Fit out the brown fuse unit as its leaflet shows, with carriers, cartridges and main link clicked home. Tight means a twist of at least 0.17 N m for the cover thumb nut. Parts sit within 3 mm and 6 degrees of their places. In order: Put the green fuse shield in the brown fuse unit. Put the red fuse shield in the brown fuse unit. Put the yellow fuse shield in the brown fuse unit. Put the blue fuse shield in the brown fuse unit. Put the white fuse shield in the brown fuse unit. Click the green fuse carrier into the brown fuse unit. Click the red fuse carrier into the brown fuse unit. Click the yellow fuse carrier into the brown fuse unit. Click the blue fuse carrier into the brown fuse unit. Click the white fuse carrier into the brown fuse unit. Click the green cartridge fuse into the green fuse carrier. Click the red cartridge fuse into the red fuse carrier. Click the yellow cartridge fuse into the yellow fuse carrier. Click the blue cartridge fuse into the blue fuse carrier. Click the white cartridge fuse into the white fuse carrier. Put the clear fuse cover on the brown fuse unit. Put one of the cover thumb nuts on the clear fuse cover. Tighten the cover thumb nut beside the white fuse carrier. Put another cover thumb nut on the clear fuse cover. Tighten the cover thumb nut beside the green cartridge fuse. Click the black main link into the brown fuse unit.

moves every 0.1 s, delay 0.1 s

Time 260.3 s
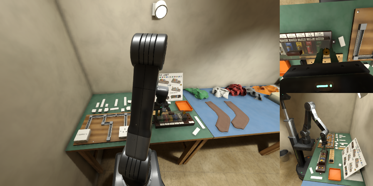C537 R538649374500600500400500498021e507517327

hold
hold
R499500500500492500510
R499500500500481500509
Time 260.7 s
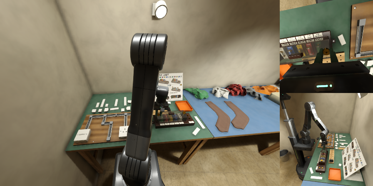C537 R538649374500600500400500496021e507517327

R499500500500465500500
R499500500500451500500
R500499499500445500500
R500499499501444500500
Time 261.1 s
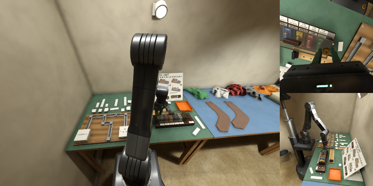C537 R538650374500600499422500437030e507517327

R500499499501444500500
R499499499500444500500
R499500499500444500500
R500500500500444500500
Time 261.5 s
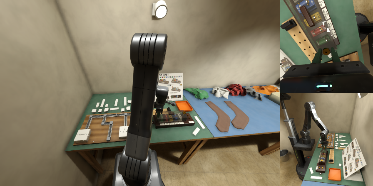C537 R538649374500600500493500400030e507517327

R500500500500444500500
R500499499500444500500
R499499499500444500500
R499499499500444500500
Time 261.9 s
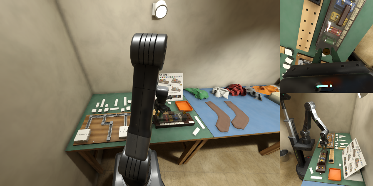C537 R538649374500600500569500427030e507517327

R500500500500444500500
R500500499500444500500
R500500499500444500500
R499499499500444500500
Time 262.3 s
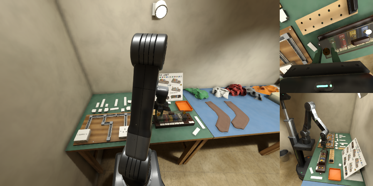C537 R538650374500600500600500502030e507517327

R499499500500444500500
R499499500501444500500
R500500499501444500500
R500500499500444500500
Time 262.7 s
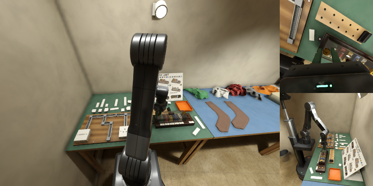C537 R538649374500600500567500575030e507517327

R500500499500444500500
R499499499500444500500
R500499499500444500500
R500499500500443500500
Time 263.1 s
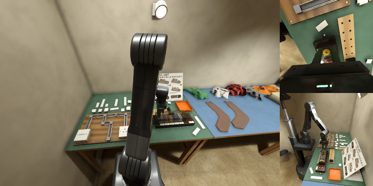C537 R538649374500600500490500600030e507517327

R500500500501444500500
R499500499501448500500
R499499499500467500500
R499499499500487500500
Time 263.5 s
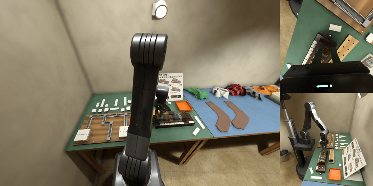C537 R538649374500600500429500570030e507517327

hold
R500500499500500500482
hold
hold
hold
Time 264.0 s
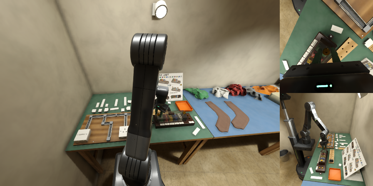C537 R538650374500600500427500568028e507517327

hold
hold
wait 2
R499499500500520500500
R499499500500539500500
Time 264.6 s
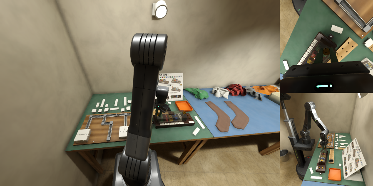C537 R538650374500600500429500571021e507517327

R499499500500546499500
R499499500500547499500
R499499500500547500500
R499499499500547500500
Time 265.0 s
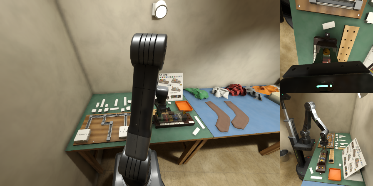C537 R538650374500600500489500599021e507517327

R499499499500547500500
R499499499500547500500
R499499499500547500500
R499499499500546500500
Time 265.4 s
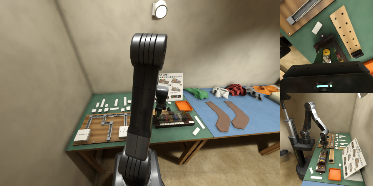C537 R538650374500600500555500583021e507517327

R499499499500546500500
R499499499500547500500
R499499499500547500500
R499499499500547500500
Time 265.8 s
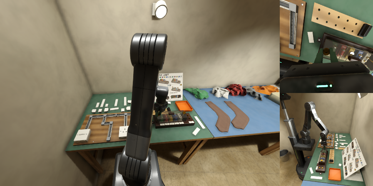C537 R538650374500600500596500529021e507517327

R499499499500547500500
R499499499500547500500
R499499499500547500500
R499499499500547500500
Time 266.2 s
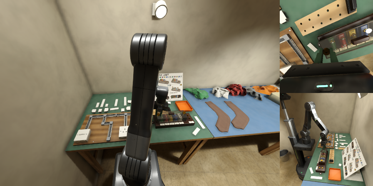C537 R538650374500600500592500462021e507517327

R499499499500547500500
R499499499500546500500
R499499499500546500500
R499499499500547500500
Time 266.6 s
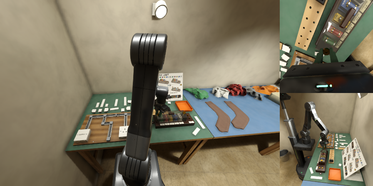C537 R538650374500600500547500412021e507517327

R499499499500547500500
R499499499500547500500
R499499499500548500500
R500499499500483500500
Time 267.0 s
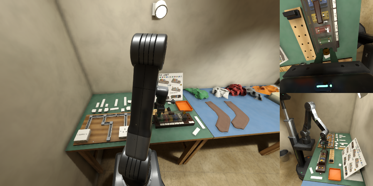C537 R538650374500600500482500402021e507517327

hold
hold
hold
hold
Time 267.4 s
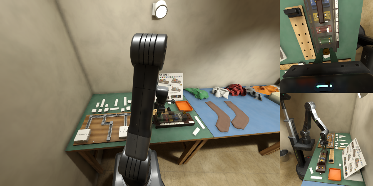C537 R538650374500600500504500400021e507517327

R499499499500511500500
R499499499500521500500
R500499499500518500500
hold
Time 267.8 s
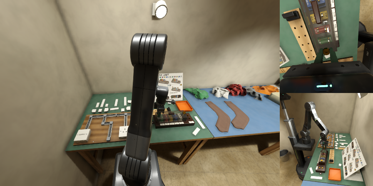C537 R538650374500600500488500401021e507517327

hold
R500499499500503500511
hold
hold
